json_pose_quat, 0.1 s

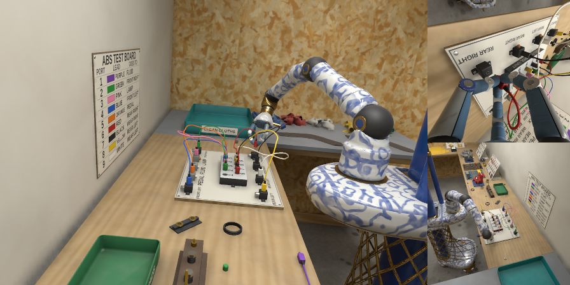R 352 -399 86, 25 61 -75, 55 55 63, 6, tips 0 -7 143, 12 5 144, -13 5 145. Base. Camera 534 955 516, 1 -95 -31, -100 -4 8
{"arm": {"position": [0.352, -0.399, 0.086], "rotation": [0.016, 0.318, 0.880, 0.352], "gripper": 0.006, "thumb": [0.000, -0.007, 0.143], "index": [0.012, 0.005, 0.144], "middle": [-0.013, 0.005, 0.145]}, "base": [0.000, 0.000, 0.000]}

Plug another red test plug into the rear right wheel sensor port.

{"arm": {"position": [0.352, -0.399, 0.077], "rotation": [0.017, 0.319, 0.881, 0.349], "gripper": 0.010, "thumb": [-0.001, 0.000, 0.140], "index": [-0.018, -0.004, 0.123], "middle": [0.019, -0.004, 0.121]}}
